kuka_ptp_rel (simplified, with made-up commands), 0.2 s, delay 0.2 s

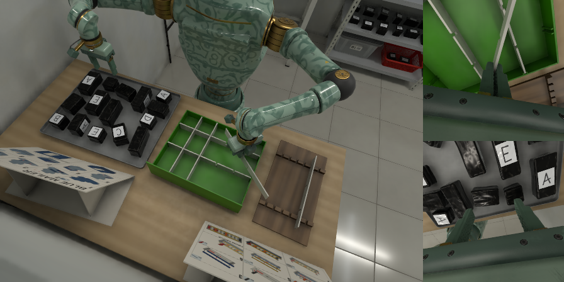R joints 101 76 -70 120 -131 133 -3, 421 -358 181, 0 0 -100, 0 -100 0, 70. L joints 117 48 -109 102 -112 97 -109, 522 253 97, -1 1 -100, -75 66 1, 3. Torso joints 227. Base. Camera 937 265 880, -47 -15 -87, -37 93 4

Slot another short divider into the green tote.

R: PTP_REL {A1 -0.20, A2 0.01, A3 -0.04, A4 -0.08, A5 0.02, A6 -0.23, A7 0.04}
L: PTP_REL {A1 0.38, A2 -3.55, A3 -0.61, A4 0.47, A5 1.48, A6 -1.36, A7 -13.63}
L: GRIP(0.2)
